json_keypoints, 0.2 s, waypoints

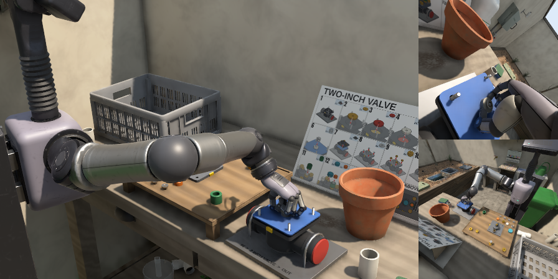R 481 -372 98, -1 -2 -100, 40 -91 2, 12, tips 14 22 91, 15 56 92, 5 38 53, -8 36 47. Base. Camera -179 -1133 768, 47 78 -42, 85 -53 -4
{"arm": {"points": [481.8, -370.0, 218.0, 474.2, -357.9, 97.8, 487.1, -387.1, 98.3], "thumb": [14.3, 22.0, 90.5], "index": [14.9, 55.6, 91.5], "middle": [5.2, 37.6, 53.1], "ring": [-8.2, 35.7, 47.2]}, "base": [0.0, 0.0, 0.000]}

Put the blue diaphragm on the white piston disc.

{"arm": {"points": [481.8, -370.4, 210.8, 476.9, -363.2, 90.7, 485.0, -381.5, 90.9], "thumb": [15.0, 31.0, 87.0], "index": [15.6, 46.2, 87.5], "middle": [5.2, 37.7, 53.0], "ring": [-8.2, 34.8, 48.0]}, "base": [0.5, -0.4, 0.000]}
